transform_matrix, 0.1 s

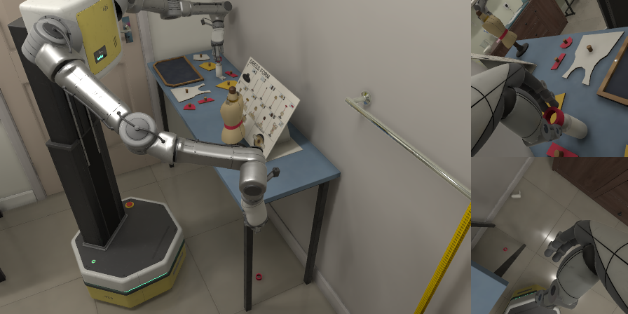R 720 -285 930, -42 61 -67, 46 -49 -74, 59, tips 13 14 134, 26 88 136, 7 89 135, -11 43 71. L 289 765 918, 10 -2 -99, -20 98 -4, 27, tips 15 -26 134, 26 -68 137, 7 -71 134, -11 -47 60. Base. Camera 920 -1170 1916, -21 74 -64, 97 26 -1
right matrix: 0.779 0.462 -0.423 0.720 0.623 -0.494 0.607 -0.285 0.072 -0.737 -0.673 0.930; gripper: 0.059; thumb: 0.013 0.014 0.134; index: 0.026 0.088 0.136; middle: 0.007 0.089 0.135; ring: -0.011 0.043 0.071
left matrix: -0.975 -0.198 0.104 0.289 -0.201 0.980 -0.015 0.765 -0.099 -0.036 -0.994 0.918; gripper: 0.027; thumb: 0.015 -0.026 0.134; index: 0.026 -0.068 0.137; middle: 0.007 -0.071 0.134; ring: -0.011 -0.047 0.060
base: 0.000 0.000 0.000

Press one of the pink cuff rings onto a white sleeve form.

right matrix: 0.779 0.462 -0.423 0.721 0.623 -0.494 0.607 -0.285 0.071 -0.737 -0.673 0.930; thumb: 0.012 0.014 0.134; middle: 0.007 0.089 0.136
left matrix: -0.975 -0.198 0.104 0.289 -0.201 0.980 -0.014 0.765 -0.099 -0.035 -0.995 0.918; gripper: 0.012; thumb: 0.023 -0.048 0.128; index: 0.024 -0.054 0.132; middle: 0.007 -0.063 0.131
